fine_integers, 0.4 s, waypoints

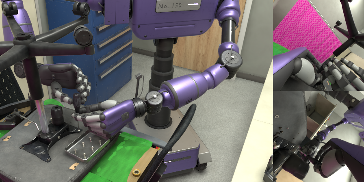R 538 -624 901, 99 16 -4, -16 99 -1, 24, tips 25 61 216, 37 111 220, 7 111 220, -22 104 212, -48 108 191. L 552 -613 840, -53 -84 -14, -84 54 0, 5, tips 19 -63 216, 30 -110 218, 11 -79 110, -18 -75 98, -40 -73 89. Camera 1647 -705 1605, -81 26 -52, 29 96 2
53835,-62431,90081,-1376,16067,1131,2425,2476,6053,21574,3663,11081,22005,725,11114,21988,-2192,10449,21239,-4839,10804,19075,55160,-61285,84037,8497,-15487,7436,548,1869,-6261,21600,2953,-10980,21827,1120,-7879,10954,-1757,-7494,9794,-4003,-7327,8894

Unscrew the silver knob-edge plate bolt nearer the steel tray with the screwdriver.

53711,-62415,89696,-1400,16127,1206,938,3471,8435,20790,3548,9352,21487,759,10096,21579,-2193,10455,21244,-4844,10806,19078,55387,-61269,84114,8592,-15513,7465,1795,2368,-5062,21610,2753,-12080,21828,1121,-7779,11954,-1659,-7196,10498,-3875,-7031,9494
